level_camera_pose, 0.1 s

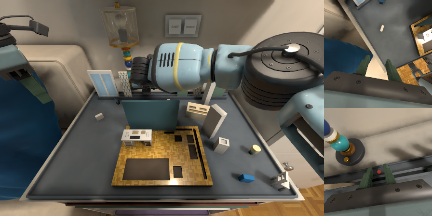R -61 334 474, 0 74 67, 100 0 0, 30. L -323 196 250, 1 100 1, 74 0 -68, 45. Base. Head 0 45. Camera 392, 0 71 71, 100 0 0
R485583369500574567600500500030 L419549313501600501574500432045 B500500500 E500500

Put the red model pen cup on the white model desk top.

R484588368500574567600500500030 L419549312
